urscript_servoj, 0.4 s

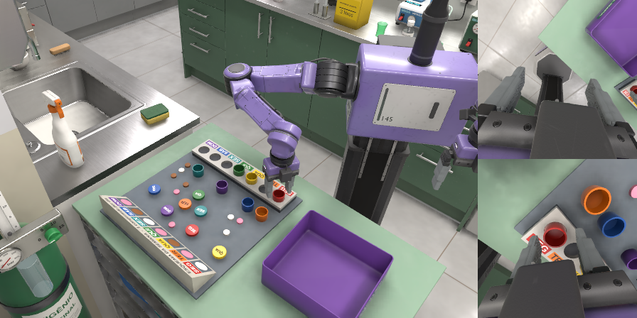R joints 135 103 42 135 -60 -115 47, 340 -359 960, 0 0 -100, 46 -89 0, 54. L joints 155 2 37 82 12 -95 65, 487 44 1206, 0 0 -100, 0 -100 0, 94. Torso joints 782. Base. Camera 1191 -340 1845, -73 -12 -67, -17 98 1
servoj([2.3529, 1.7891, 0.7387, 2.3611, -1.0529, -2.0104, 0.8199]) # right
rq_move(109) # right
servoj([2.7047, 0.0313, 0.6413, 1.4272, 0.2117, -1.6511, 1.1379]) # left
rq_move(0) # left
set_torso([0.782])
set_base([0.000, 0.000, 0.0000])

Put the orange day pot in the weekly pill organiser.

servoj([2.3667, 1.5792, 0.7040, 2.0902, -1.0310, -1.8337, 0.6102]) # right
rq_move(131) # right
servoj([2.7074, 0.0322, 0.6418, 1.4302, 0.2116, -1.6502, 1.1384]) # left
set_base([0.000, 0.000, -0.0004])
